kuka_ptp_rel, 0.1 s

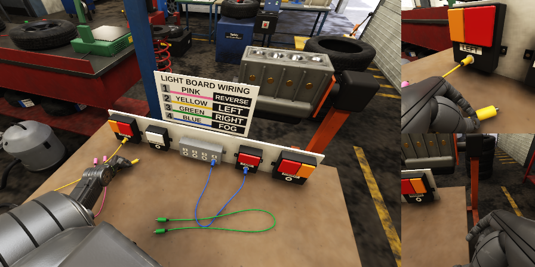R joints -36 117 -13 111 30 12 119, 416 -338 181, -11 63 -77, 96 -13 -24, 26, tips 12 13 105, 12 66 105, 5 37 62, -8 34 55, -18 33 50. L joints -21 28 30 82 38 -27 50, 374 575 12, 58 -22 -78, -35 -94 0, 0, tips 14 -31 105, 13 -49 106, 6 -37 62, -8 -34 55, -18 -33 50. Torso joints 801. Base. Head 32 45. Camera 121 42 694, 61 37 -70, 52 -85 0

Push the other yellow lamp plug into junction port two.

R: GRIP(25.8)
L: SET_thumb({thumb_x 0.2, thumb_y 1.4, thumb_z -0.6})
L: SET_index({index_x 0.1, index_y -1.2, index_z -0.8})
